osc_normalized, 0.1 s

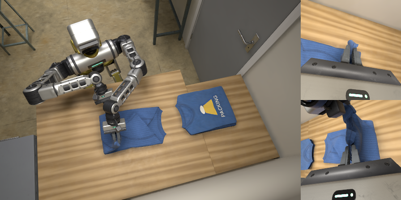R 440 -53 190, 70 -1 -72, -20 -96 -18, 7. L 607 -97 191, 59 -25 -77, -29 -95 8, 8. Base. Camera 839 -57 1223, -32 21 -93, 49 87 3

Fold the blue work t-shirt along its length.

[0.017, 0.052, -0.034, -0.006, 0.004, 0.000, 0.86, 0.016, 0.053, -0.034, 0.006, 0.014, 0.000, 0.86, 0.000, 0.000, 0.000]
